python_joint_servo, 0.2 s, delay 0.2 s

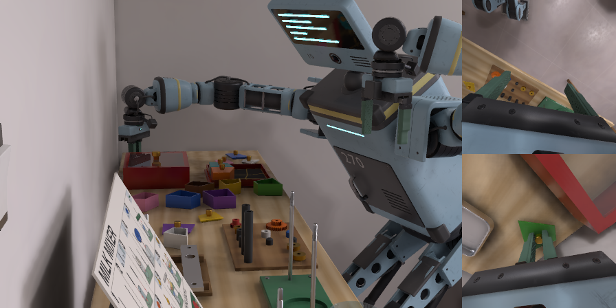R joints 133 58 -102 52 -84 89 -133, 588 -583 20, 0 0 -100, 80 60 0, 14. L joints 38 118 31 118 -49 103 -140, 345 366 258, 0 0 -100, 0 100 0, 110. Torso joints 273. Base. Camera 1279 1537 537, -43 -88 -22, -90 44 1
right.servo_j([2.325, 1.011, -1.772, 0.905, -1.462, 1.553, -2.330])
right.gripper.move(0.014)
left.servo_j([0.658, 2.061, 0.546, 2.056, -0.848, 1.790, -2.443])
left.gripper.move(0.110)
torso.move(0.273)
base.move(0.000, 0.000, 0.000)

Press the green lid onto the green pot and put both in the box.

right.servo_j([2.394, 1.026, -1.757, 0.951, -1.480, 1.628, -2.285])
right.gripper.move(0.000)
left.servo_j([0.659, 2.059, 0.545, 2.057, -0.848, 1.791, -2.443])
